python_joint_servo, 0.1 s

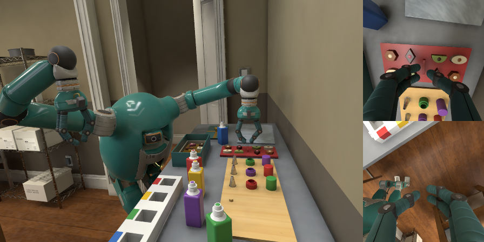R joints 105 117 -41 113 -56 115 -61, 332 -410 196, 0 0 -100, 11 -99 0, 12, tips 0 -15 145, 12 14 146, -12 14 147. L joints 122 66 -78 90 -74 95 83, 548 187 60, -3 -3 -100, 86 51 -4, 12, tips 0 15 145, 12 -14 146, -12 -14 146. Torso joints 376. Base. Camera 1017 -602 378, -72 65 -23, 68 73 -9
right.servo_j([1.825, 2.041, -0.711, 1.966, -0.984, 2.015, -1.072])
right.gripper.move(0.012)
right.move_thumb(0.000, -0.015, 0.145)
right.move_index(0.012, 0.014, 0.146)
right.move_middle(-0.012, 0.014, 0.147)
left.servo_j([2.137, 1.148, -1.357, 1.563, -1.283, 1.656, 1.447])
left.gripper.move(0.012)
left.move_thumb(0.000, 0.015, 0.145)
left.move_index(0.012, -0.014, 0.146)
left.move_middle(-0.012, -0.014, 0.146)
torso.move(0.376)
base.move(0.000, 0.000, 0.000)

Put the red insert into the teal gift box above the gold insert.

left.servo_j([2.134, 1.147, -1.358, 1.568, -1.285, 1.651, 1.450])
